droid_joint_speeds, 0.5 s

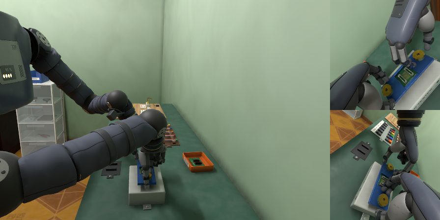R joints 46 28 -55 88 76 -70 -45, 510 -48 88, 0 -1 -100, 3 100 -1, 41, tips 15 18 124, 24 75 125, 6 75 125, -10 41 64, -22 40 57. L joints 33 28 -54 113 16 -82 49, 499 72 90, 0 -1 -100, -98 18 0, 42, tips 15 -19 124, 24 -75 125, 7 -76 125, -10 -40 64, -22 -39 58. Torso joints 754. Base. Camera 519 -660 446, 6 97 -24, 100 -5 4

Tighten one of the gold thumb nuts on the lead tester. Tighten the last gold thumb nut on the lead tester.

[0.33, -0.36, -0.18, -0.72, 0.41, -0.74, -1.45, 0.56, 0.000, 0.000, 0.000, 0.000, 0.000, 0.000, 0.000, 0.000, 0.000, 0.000, 0.000, 0.002, 0.002, -0.002, 0.002, -0.05, -0.52, 0.06, -0.28, -0.68, -0.90, 0.97, 0.56, 0.000, 0.000, 0.000, 0.000, 0.000, 0.000, 0.000, 0.000, 0.000, 0.000, 0.000, 0.002, 0.000, 0.000, 0.000, 0.000, 0.000, 0.000, 0.000]
